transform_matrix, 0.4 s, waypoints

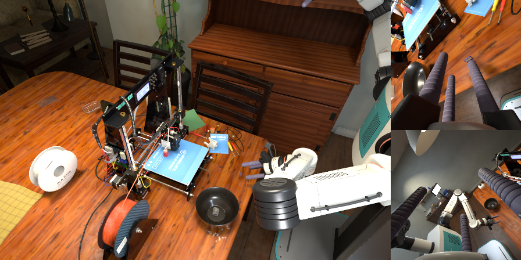R 493 -142 749, 19 98 -7, 98 -19 2, 116. L 490 135 92, 78 1 -62, -30 -87 -39, 48. Camera 406 848 1003, 30 -65 -70, -91 -42 0
right matrix: -0.002 0.982 0.189 0.493 0.072 -0.189 0.979 -0.142 0.997 0.015 -0.070 0.749; gripper: 0.116
left matrix: 0.549 -0.296 0.782 0.490 -0.491 -0.871 0.015 0.135 0.677 -0.392 -0.623 0.092; gripper: 0.048

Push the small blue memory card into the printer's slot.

right matrix: -0.002 0.982 0.189 0.493 0.073 -0.189 0.979 -0.141 0.997 0.016 -0.071 0.749
left matrix: 0.513 -0.295 0.807 0.487 -0.503 -0.864 0.004 0.117 0.696 -0.408 -0.591 0.070
